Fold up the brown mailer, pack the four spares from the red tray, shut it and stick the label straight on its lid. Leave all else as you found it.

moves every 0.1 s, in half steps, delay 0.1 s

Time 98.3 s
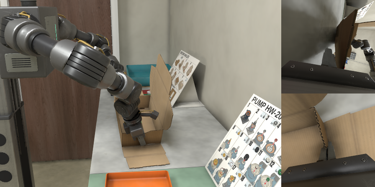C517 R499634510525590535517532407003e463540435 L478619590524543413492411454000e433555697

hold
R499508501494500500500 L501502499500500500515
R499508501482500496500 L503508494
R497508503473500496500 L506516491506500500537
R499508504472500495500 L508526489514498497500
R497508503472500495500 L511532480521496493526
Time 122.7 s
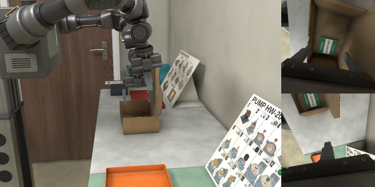C517 R506578509514599502598486513000e472488457 L492609569500600500599500513105e475516620

L481498605
L481500605e487490599
L480500603e481488596
L480500603e475490596
L481500602500498500500
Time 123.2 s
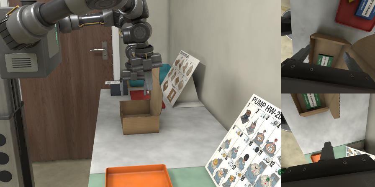C517 R506578510514599502598486513000e472488457 L487609597500600499599500513105e472513647

L484502602501494501500
L494506595501484501500
L506508582500472500497
L520512568500456500500
L531516554500444500500e485514530
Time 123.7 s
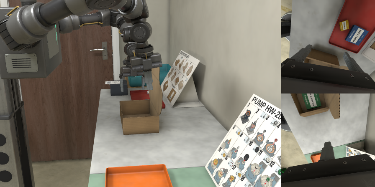C517 R506577510514599502598486513000e472489457 L486610621500600499596500528104e464513670

L538518544500438500500e493512513
L541518535500438500496
L543518531501438499500
L541516529501438499500
L543516528500436500500
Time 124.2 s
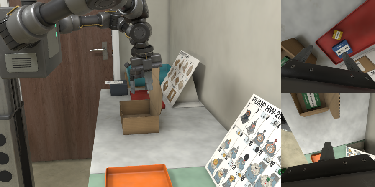C517 R506578510514599502598486513000e472488457 L497615632500600500566500575098e462518674

L541518527500436500496
L541518527500438500500
L543518528501438499500
L541516529501438499500e508518486
L538516527500442500500e508516483
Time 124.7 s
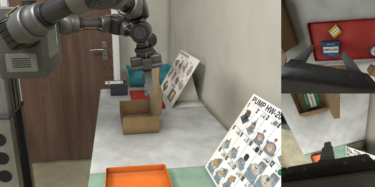C517 R506578510514599502598486513000e472488457 L508620639500600500513500599094e463524672

L524510515500462500500
L509504506501486499497
hold
hold
hold
